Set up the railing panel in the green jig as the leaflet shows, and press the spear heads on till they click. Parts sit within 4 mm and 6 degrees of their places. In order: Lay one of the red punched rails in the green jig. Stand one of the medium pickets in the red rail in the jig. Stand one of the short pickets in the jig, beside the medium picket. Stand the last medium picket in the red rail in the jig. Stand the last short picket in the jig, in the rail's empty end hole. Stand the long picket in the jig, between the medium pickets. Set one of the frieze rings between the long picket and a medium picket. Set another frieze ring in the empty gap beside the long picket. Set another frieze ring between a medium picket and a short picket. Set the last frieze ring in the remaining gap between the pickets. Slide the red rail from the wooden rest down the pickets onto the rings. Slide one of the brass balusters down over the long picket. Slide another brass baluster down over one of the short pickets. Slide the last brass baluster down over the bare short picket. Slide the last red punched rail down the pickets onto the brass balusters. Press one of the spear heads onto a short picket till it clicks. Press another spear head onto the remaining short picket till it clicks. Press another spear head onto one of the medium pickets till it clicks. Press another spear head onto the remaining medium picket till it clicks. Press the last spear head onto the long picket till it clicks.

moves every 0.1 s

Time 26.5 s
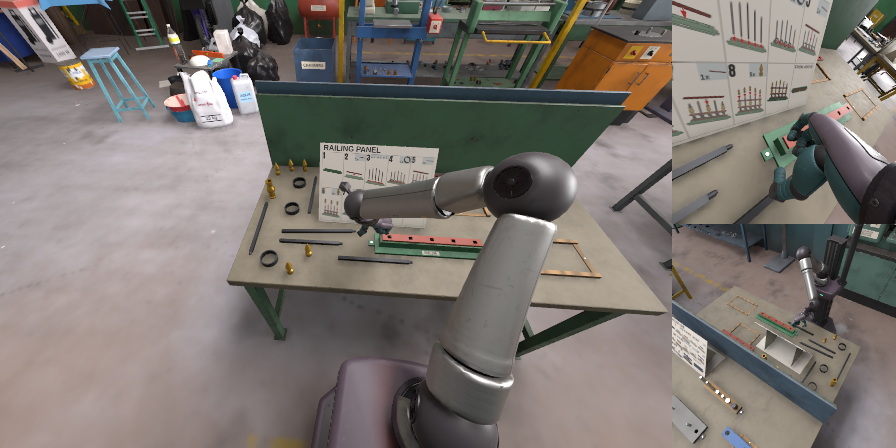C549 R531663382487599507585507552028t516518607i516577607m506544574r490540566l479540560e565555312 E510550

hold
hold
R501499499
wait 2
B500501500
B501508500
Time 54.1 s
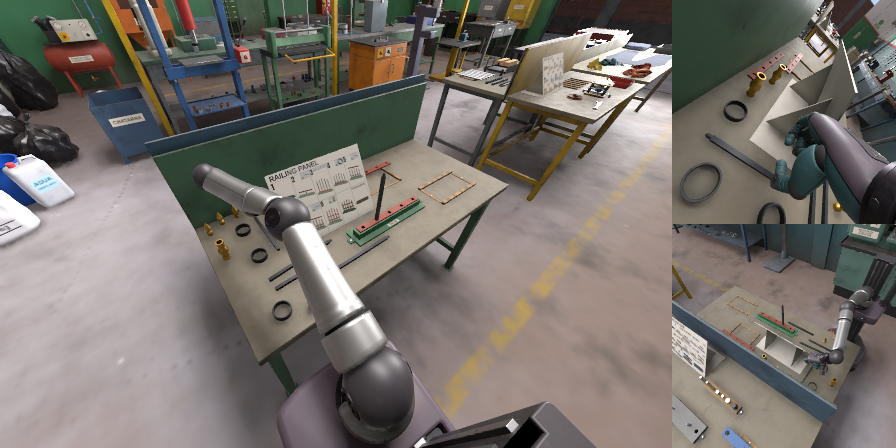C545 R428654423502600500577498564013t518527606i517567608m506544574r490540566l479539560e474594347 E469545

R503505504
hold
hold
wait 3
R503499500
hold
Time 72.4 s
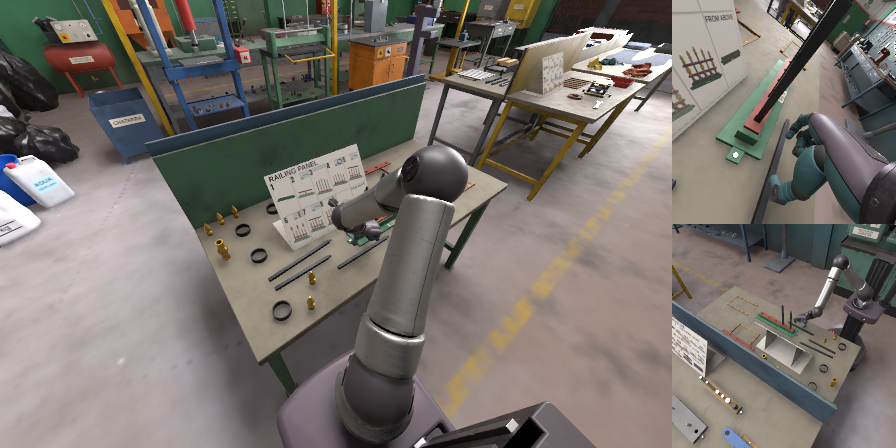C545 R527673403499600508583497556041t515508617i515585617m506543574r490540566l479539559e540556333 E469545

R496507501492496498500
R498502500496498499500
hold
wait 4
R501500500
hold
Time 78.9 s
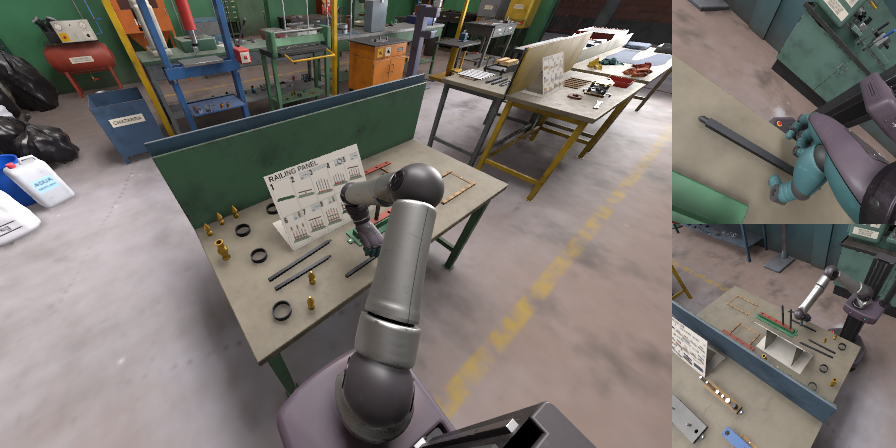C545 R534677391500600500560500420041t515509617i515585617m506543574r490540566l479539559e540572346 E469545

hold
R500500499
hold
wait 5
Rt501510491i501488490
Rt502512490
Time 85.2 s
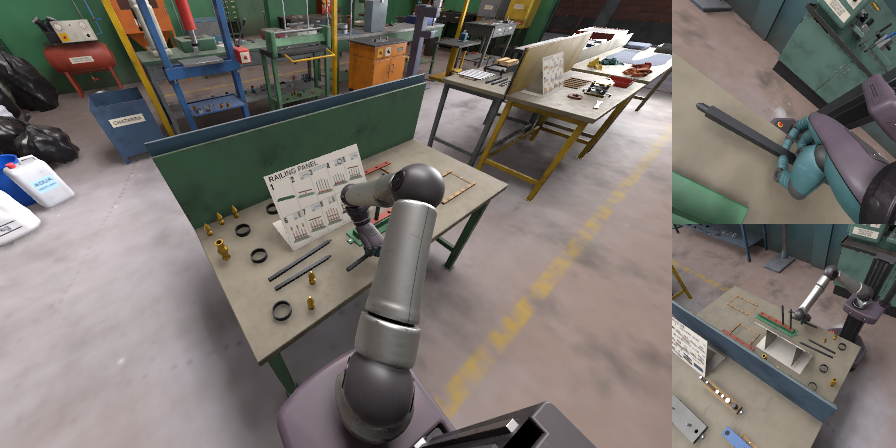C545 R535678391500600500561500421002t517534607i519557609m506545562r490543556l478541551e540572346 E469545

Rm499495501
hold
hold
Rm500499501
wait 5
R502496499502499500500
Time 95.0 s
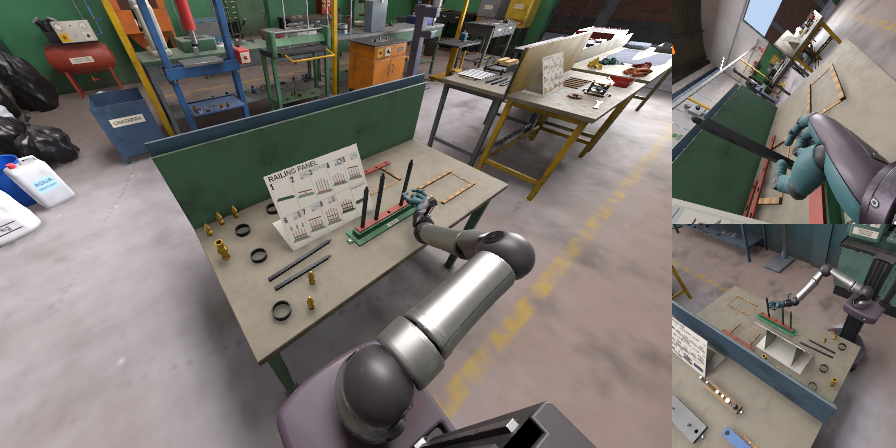C545 R575654453447500585584510553013t518527606i517567607m506543574r490540566l478539560e586599327 E469545

R509498483
R504500490
R502500495
hold
hold
hold
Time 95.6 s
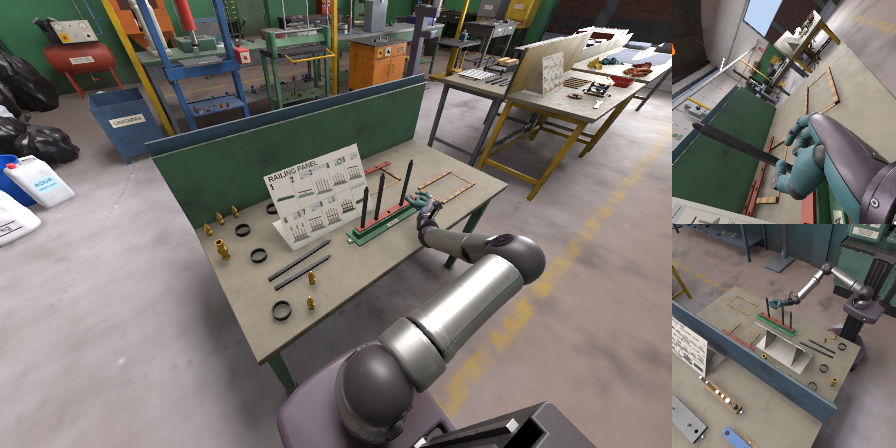C545 R578654449447500585584510553013t518527606i517567607m506543574r490540566l478539560e588598324 E469545

Rt500500501i500500501
R499499499t501496506i499505508
Rt500485515i497519516
Rt500471517i498531515
Rt500468510i500530506
Rt498478502
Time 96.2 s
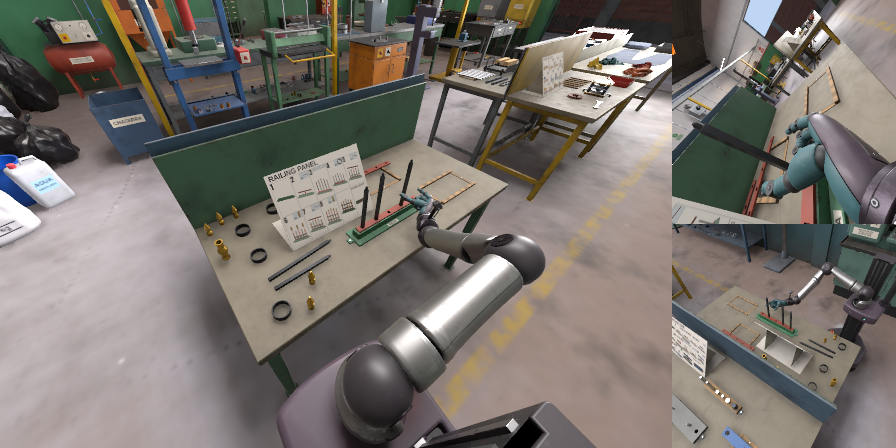C545 R578654449447500585584510553063t518494625i515602625m506544574r490540566l478539560e588598324 E469545

Rt497489498i500507498
hold
Ri500501500
hold
hold
R497498496500500499500t500508501i500488502
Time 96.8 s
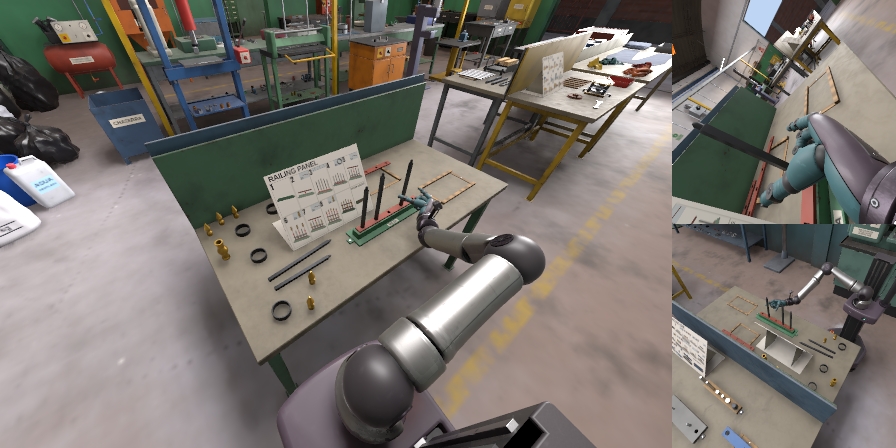C545 R578654449447500585584510553072t515488623i515606624m506544574r490540566l478539560e588598324 E469545

R494497491499501497500t500511502
R489496483498501493500t500514501i500487501
R483495475498501490500t500512500i500489500
R476495465497501486500t500510500i500489500
R469495456496500484500t500510500i500490500
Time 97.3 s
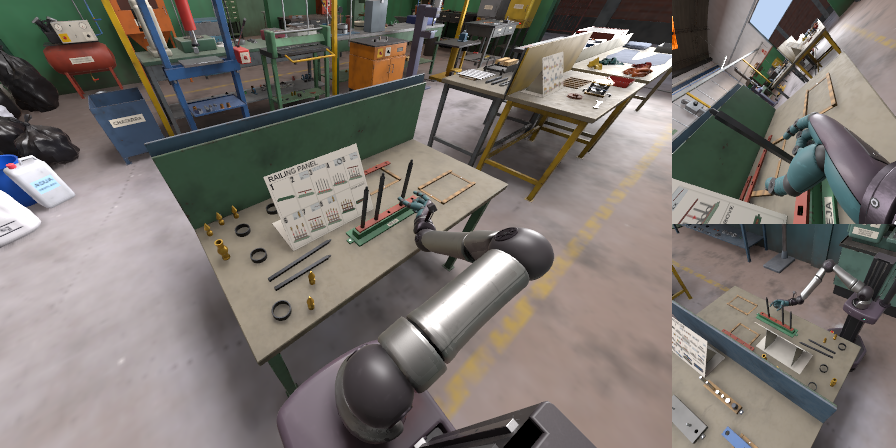C545 R573653442448507585586503552043t515506625i515585626m506544574r490540566l478539560e586590322 E469545

R463497450494498482500t500511500i500489500
R458499447494495482500t500509500i500489500
R455501448494491482500t500509500i500488500
R452503449494487483500t500509500i500494500e489470487
R450504452493482484500t500509500i500495500
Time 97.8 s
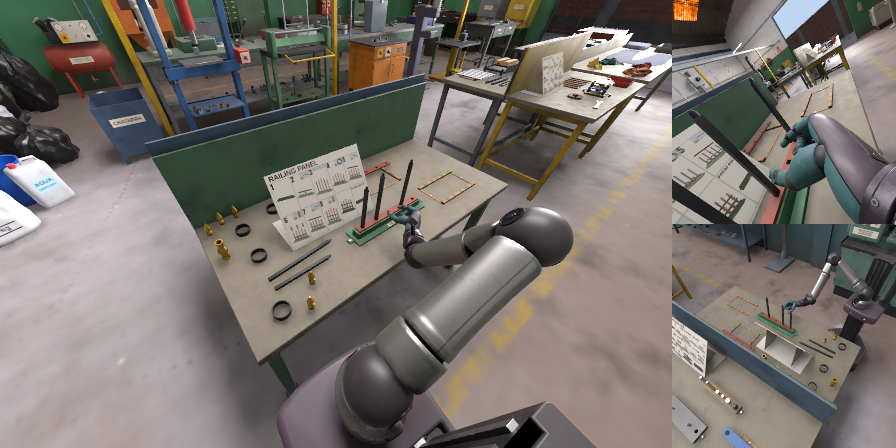C545 R555654420447529580580485559021t515521625i515569626m506544574r490540566l478539560e580573317 E469545

R448505455493478485500t501509498i501487497m500500499r500500499l500500499
R445505458493474486500t500503500i500498500m500500501r500501500l501500500
R443505461493471486500t500501500m500500501
R441504465493468486500i499505501r500500501
R440504468493466486500
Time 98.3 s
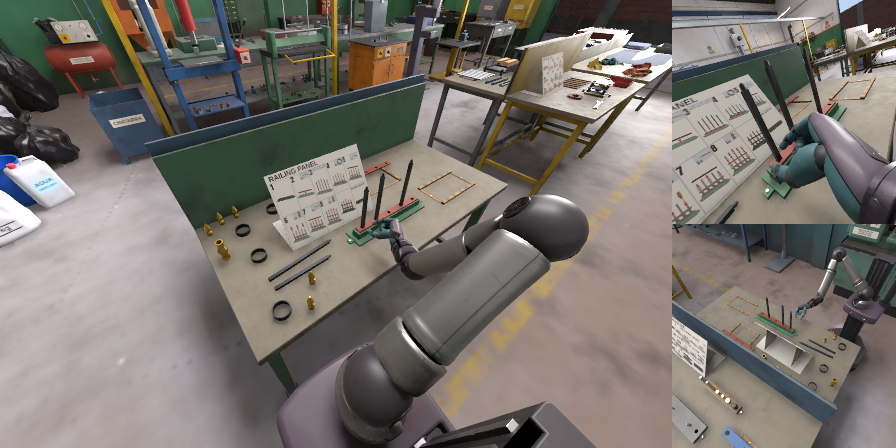C545 R532657402431549553549479584013t515527624i516566626m506544575r490541566l479539560e575564313 E469545

R439505470493464486500
R438506472494463486500
R438509475494463486500
R437511477494463487500
R437515479493463488500
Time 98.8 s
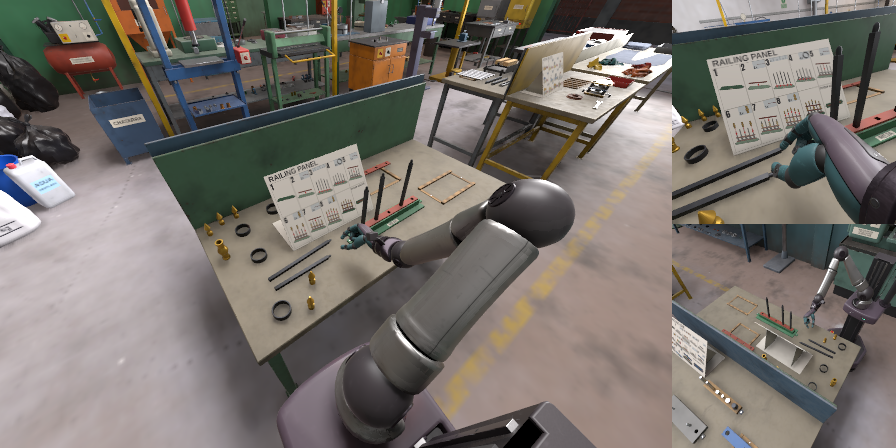C545 R505661389426567508495483598012t515528624i515566625m506544575r490540566l479539560e568559316 E469545

R437518481493465489500e467502536
R439521483493468491500e463506540
R443521484493471493500e461509540
R451520487494476494500e463510536
R461517490495481495500
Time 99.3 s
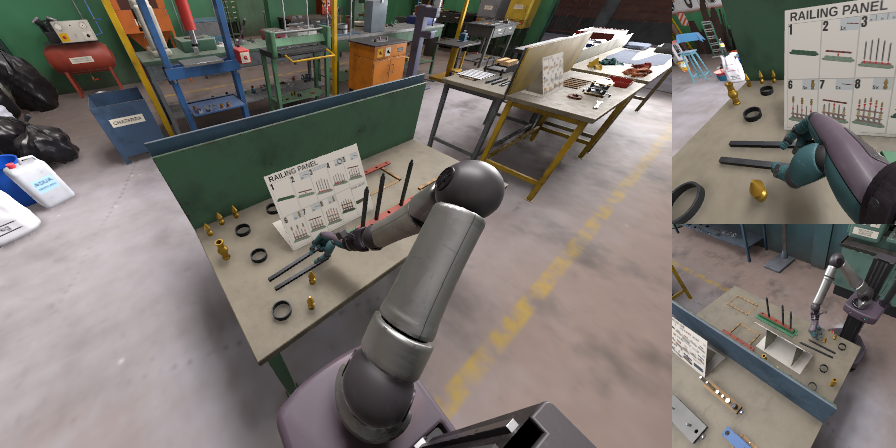C545 R482668380439574472453494588012t515528624i515566625m506544575r490540566l479539560e553561332 E469545

R473513493497488497500
R482508495498492498500
hold
R496501498
hold
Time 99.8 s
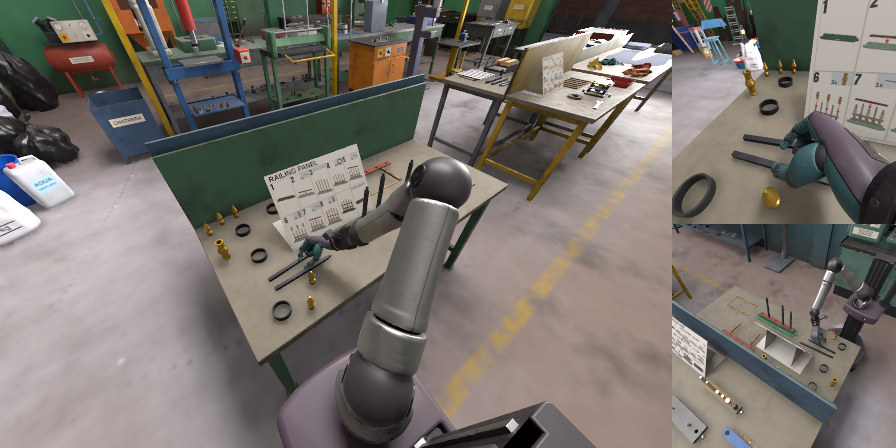C545 R473673378447575459439500579012t515528624i515566625m506544575r490540566l479539560e546564338 E469545

hold
hold
hold
R501500500
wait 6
R500504499
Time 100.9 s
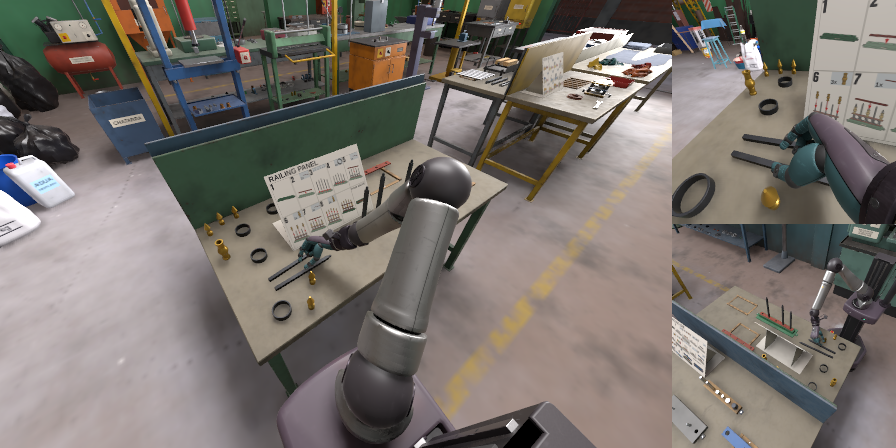C545 R473674378447575459439500579012t515528624i515566625m506544575r490540566l479539560e546564338 E469545

R500509499
R500517499
R500522499
R500524498500500501500
R501522498e509521511
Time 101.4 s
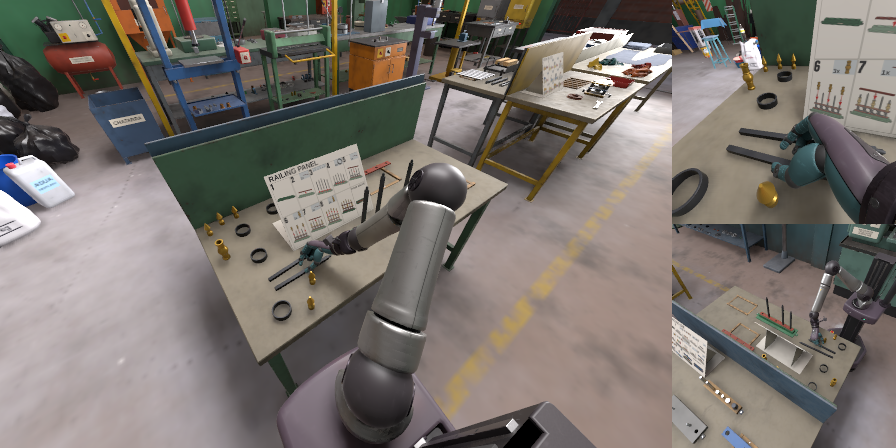C545 R473681378447574459439500579012t515528624i515566625m506544575r490540566l479539560e548569342 E469545

R501517499e508517508
R501511499e505511505
Re502505503
Rl499500500
hold
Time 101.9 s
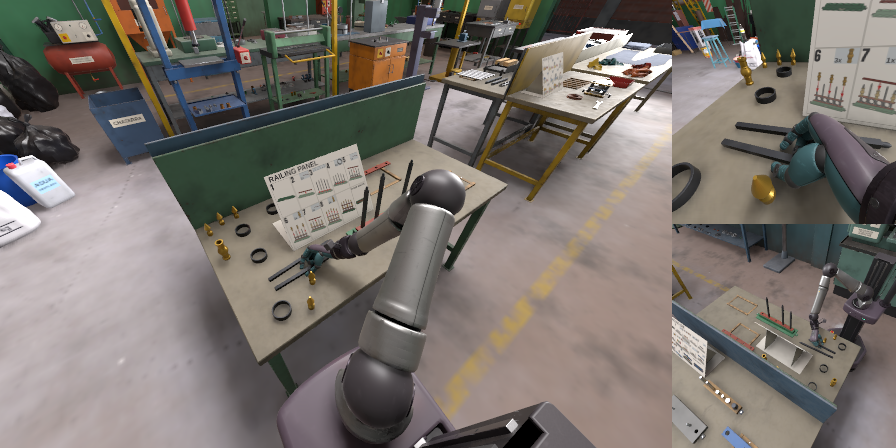C545 R473685378447574460439499579012t516528624i515566625m506544575r490540566l480539559e549574344 E469545

Rt499499500
Rt498499500
Rt498505500i500495500
hold
Rt499505500i500494500
Rt498505500i500494500
Rt498505500i500494500
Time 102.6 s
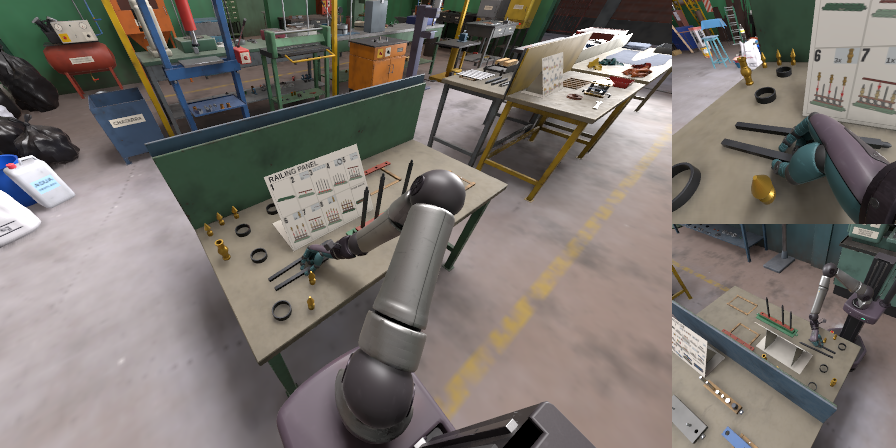C545 R473685378447574460439499579006t517532625i516561626m506544575r490540566l479539559e549574344 E469545

Rt499505500i501493500
Rt499501499i501493499
Rt499510496i502489496m500500499r500500499
Rt501526489i505475488m500500497r500500497l500501498
Rt504540479i508464477
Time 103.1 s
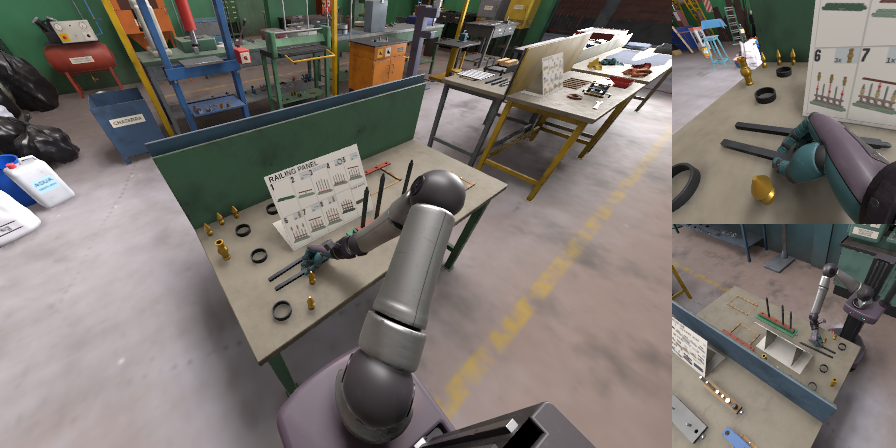C545 R473685378447574460439499579000t517534624i516556626m506544573r490540565l479539558e550574344 E469545

R500502498t505542477i509461475m500500497r500500497l501501497
Rm500500497r500500497
Rt504541477i508463475m500500497r500500497l500500498
Rm500500497r500500497l500500498
hold
Rm500500497r500500497l500501498
Rm499496496
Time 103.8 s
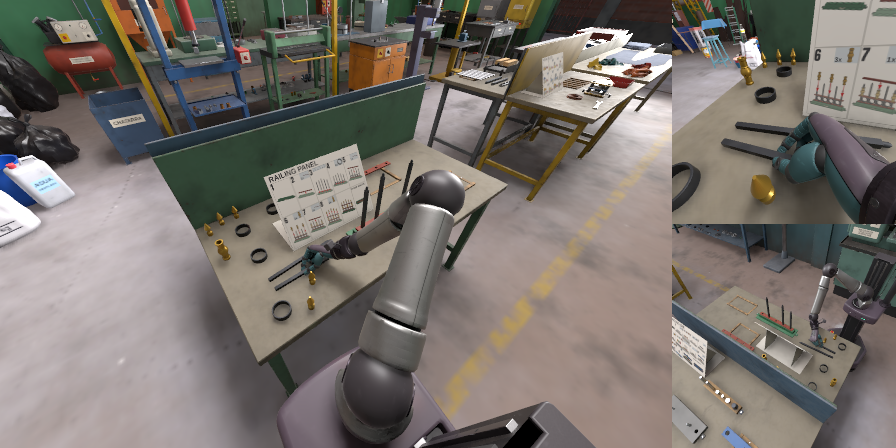C545 R473685378447574459439500579000t517535624i517555625m506544567r490540559l479541553e549574344 E469545

hold
hold
hold
hold
Ri508462475
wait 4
R499497498
R499491498
R499481498499500500500
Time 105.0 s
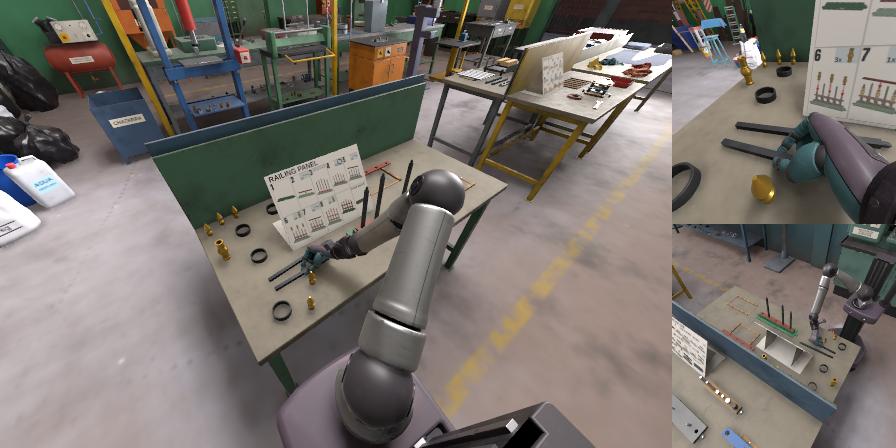C545 R473685378447574459439500579000t516536624i516555625m505540564r490540558l479541553e549573344 E469545

R499473498e493477487
R500473498e493478486
R500478499e495484489
R500487499e496490494
Re498495497
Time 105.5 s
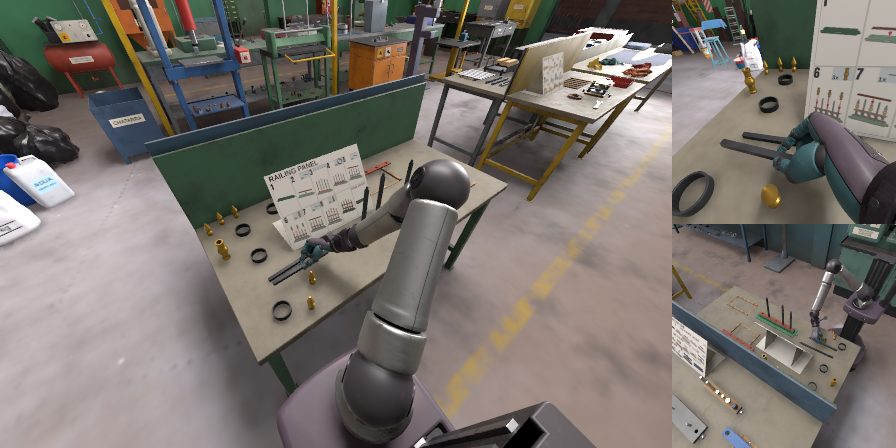C545 R473675378447574459439500579000t516536624i516556625m505540564r490540558l479541553e547565339 E469545

R500498499
hold
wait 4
R500496499
R501493499
R503486500
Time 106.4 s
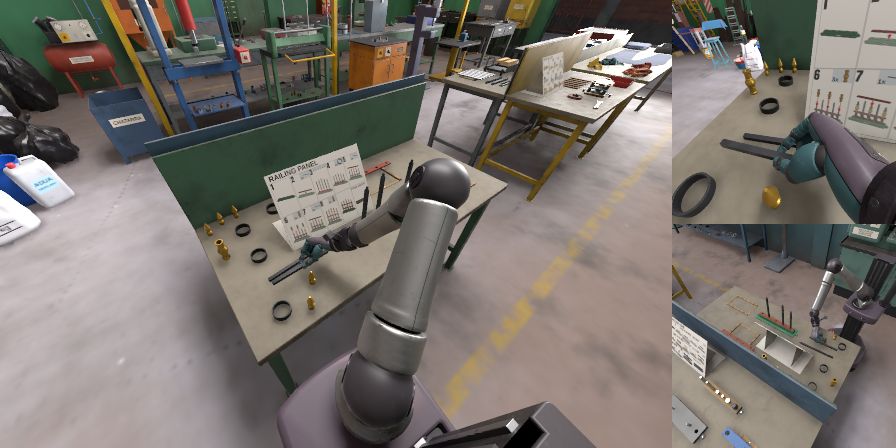C545 R473674377447574459439500579000t516536624i516556625m505540564r490540558l479541553e546564339 E469545

R507481501
R515476503
R524473505e501482482
R536473508e505483481
R546476509500501500500e508487482
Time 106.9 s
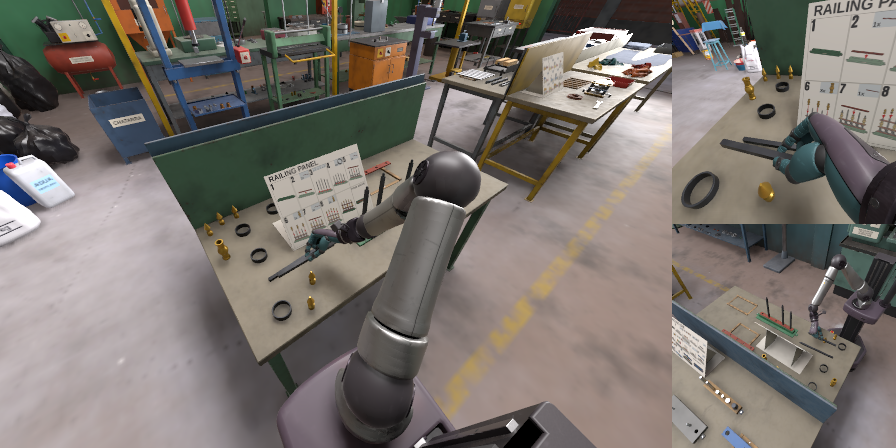C545 R480665379447574459439500579000t516536624i516556625m505540564r490540558l479541553e546557332 E469545

R556482511500501499500e511492485
R562488511
R566496511
R566503510501500500500
R562512508e524517504
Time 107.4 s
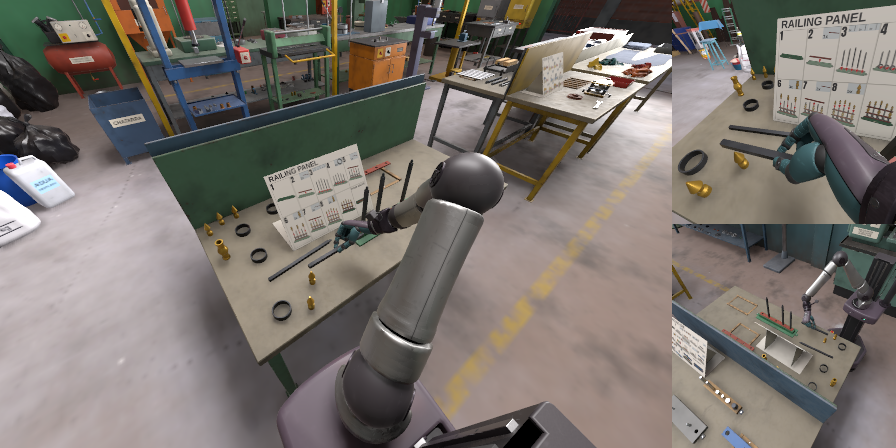C545 R506661384447575460440500580000t516536624i516556625m505540564r490540558l479541553e551557328 E469545

R557519506501500499500e525521506
R549526504500501499500e524525509
R539531503e521526510
R527533501500501499500e518526511
R517532500
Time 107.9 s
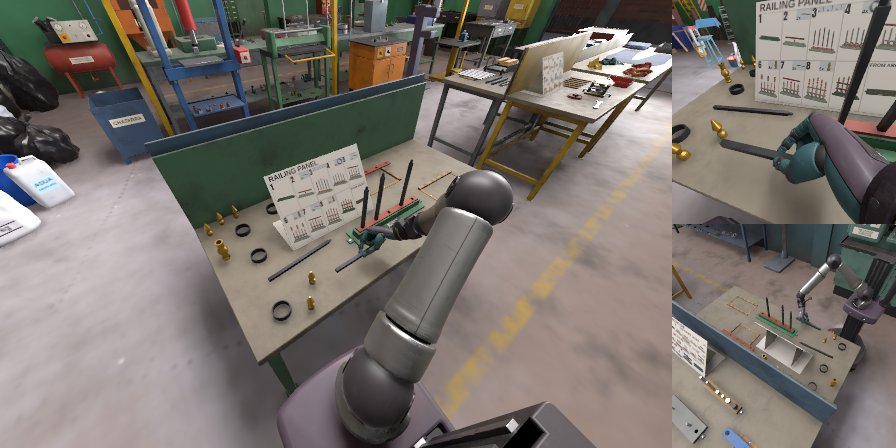C545 R526672387447575461441500581000t516536624i516556625m505540564r490540558l479541553e561567332 E469545

R509527500501501499500
R504521499
R501514499
R500508499
R500503499500500500500
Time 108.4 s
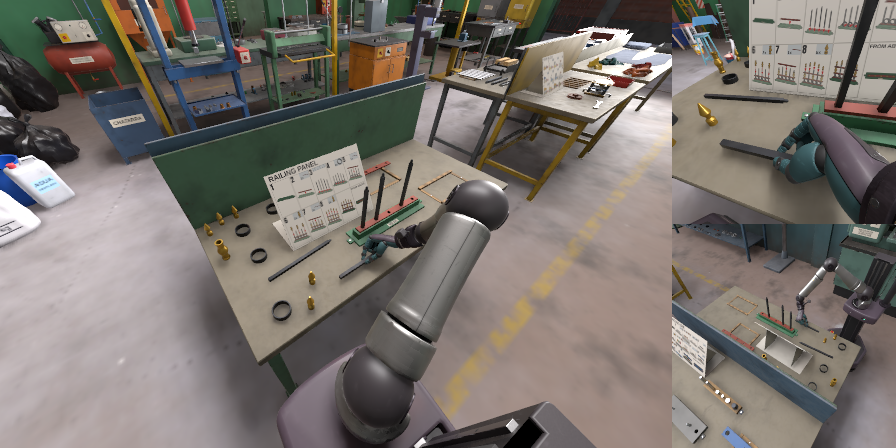C545 R528681387447576462442500581000t516536624i516556625m505540564r490540558l479541553e564573335 E469545

hold
R500499499
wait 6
R499499499
R500501499
R500503499
R500504499
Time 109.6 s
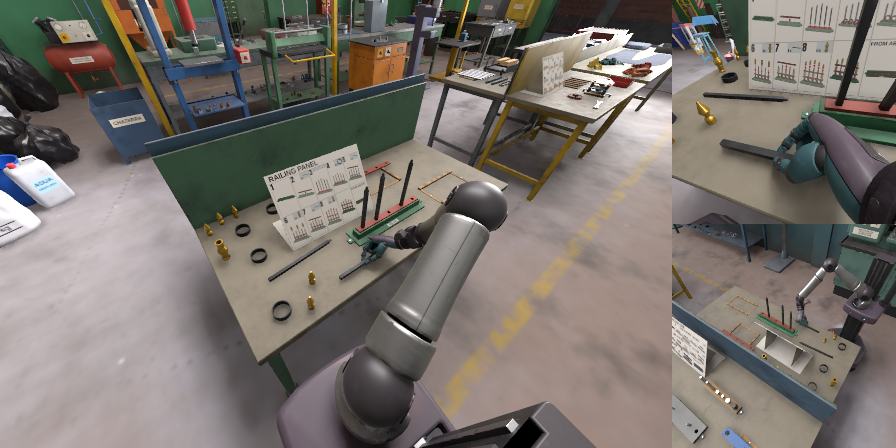C545 R528683387447576462442500581000t516536624i516556625m505540564r490540558l479541553e564574335 E469545

R500505499
R500505499
R500505499
R500504499
R500503499
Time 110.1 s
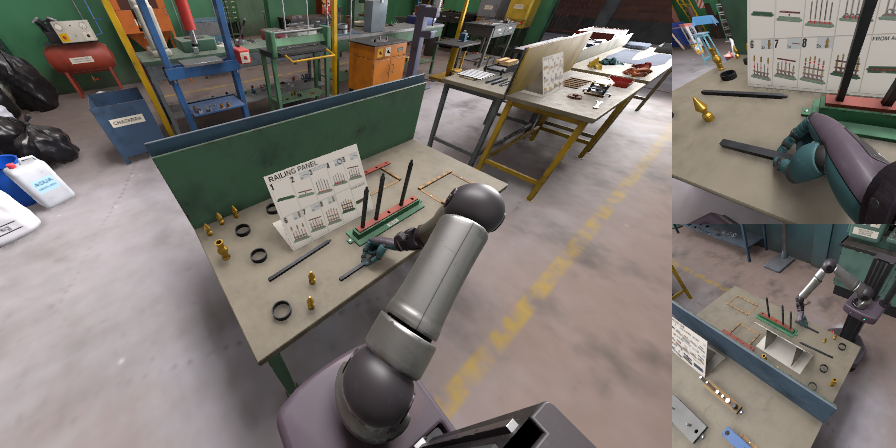C545 R528685387447576462442500581000t516536624i516555625m505540564r490540558l479541553e565576336 E469545

R500498499
hold
hold
hold
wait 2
R500499499t502528487i505473486
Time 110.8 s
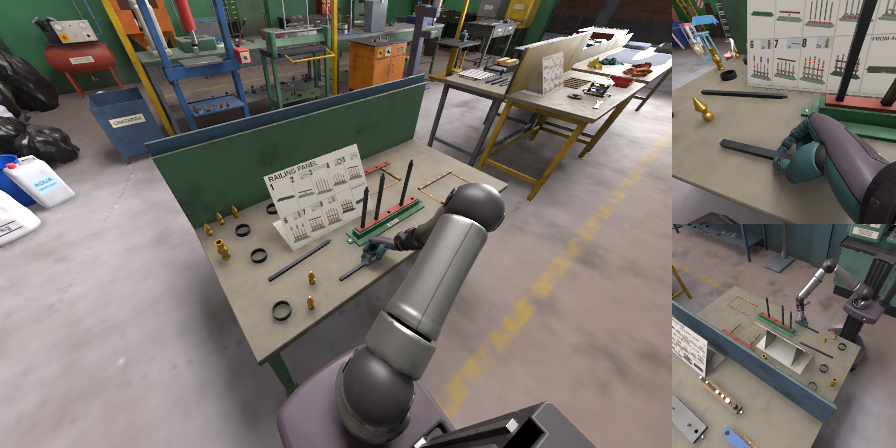C545 R528685387447576462442500581000t516536624i516556625m505540564r490540558l479541553e564576336 E469545

Rt500507498i501493498
Rt500499500i500502500
Rt500497500i499503500
Rt500494499i499506499m500500501r500500501l500500501
Rt500492500i499509499m501501504r500500502l500499503
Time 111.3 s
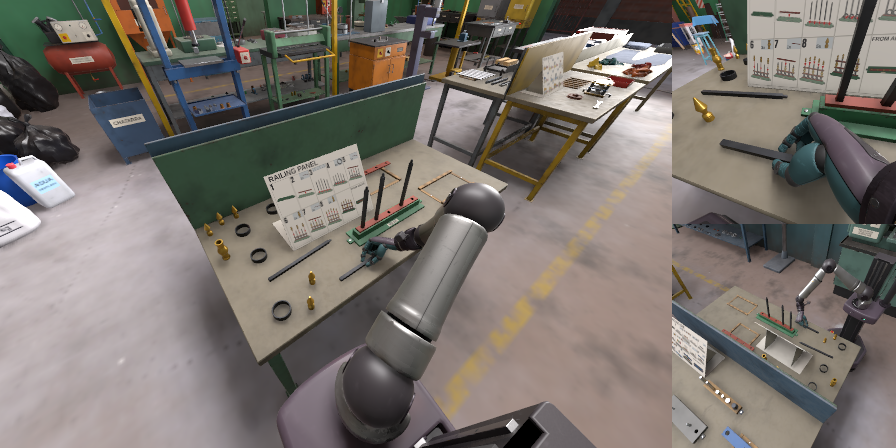C545 R528685387447576462442500581005t516530624i516561625m505540565r490540559l479541553e564576336 E469545

Rt499494500m501503507r500501505l500499504
Rt499498500i499504500r500500504l500500503
Rm500501503r500499503l500500502
Rt500504500i501499500m500501504r500500504l500499503
Rt500509499i501493499m500501501r499501501l501499501
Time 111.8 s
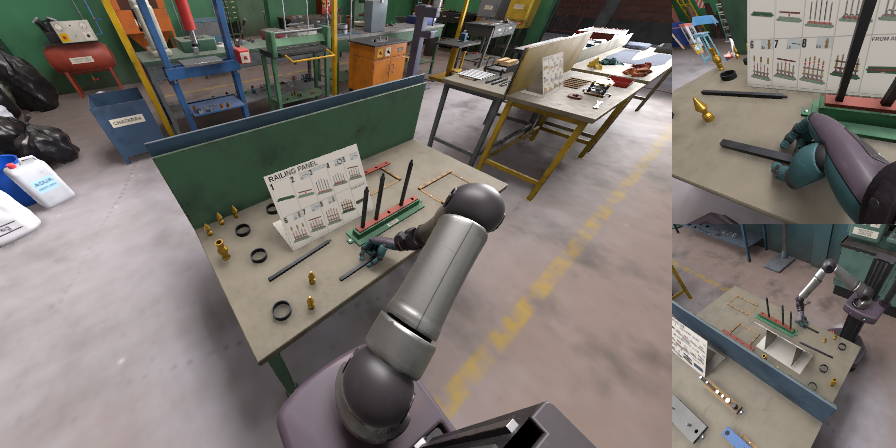C545 R528685387447576462442500581011t515529624i516567625m506543572r490540565l478540558e564576336 E469545

Rt500511498i501491498m500501498r500500497l500500498
Rt499497501i499501501m500500499r500500499l501500500
Rt500493501m500500502r500500502l500500502
Rt500492501i499505501m500500502r500500502
Rt500495501m500500502r500500502l500499502
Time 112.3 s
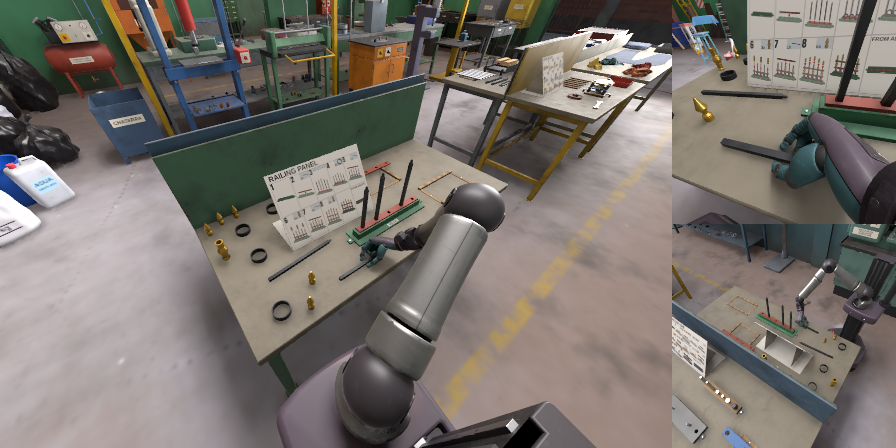C545 R528685387447576462442500581012t515527624i515566625m506543573r490540565l479540559e564576336 E469545

R499497499t500498500m500501502
R499493499
R499485499t499500500
R500476499t500501500
R500469499t500501500
